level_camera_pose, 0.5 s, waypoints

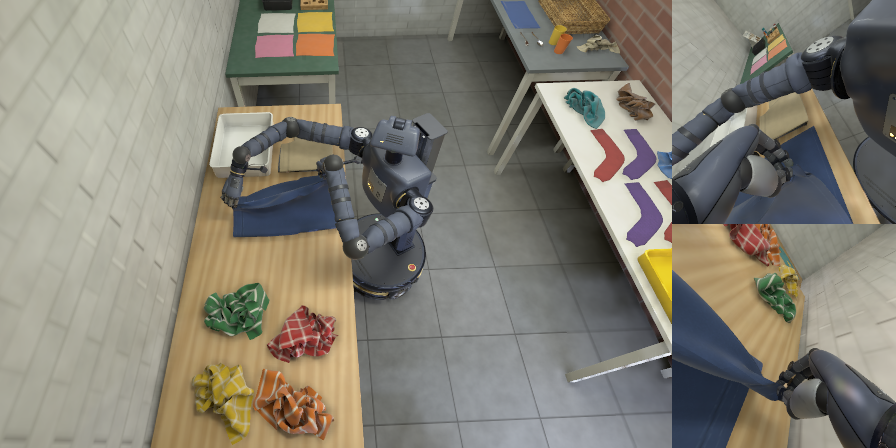R -454 1289 918, -32 95 -1, -9 -4 -99, 0, tips 17 50 120, 22 61 126, 4 54 124, -12 51 122, -27 53 109. L -29 1197 987, 1 100 0, 27 0 -96, 0, tips 15 -44 123, 21 -56 126, 4 -53 124, -13 -49 122, -28 -50 109. Base. Camera 1423, -1 85 53, 100 1 0
R386822479468595499491496401000t500500500i500500500m500500500r500500500l500500500 L493799497501600500527500404000t500500500i500500500m500500500r500500500l500500500 B500500500

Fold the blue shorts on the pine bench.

R386828489470595499489495401000t502522487i498477490m501494496 L492810515500600500530500405000t505472484i499522490m500508496
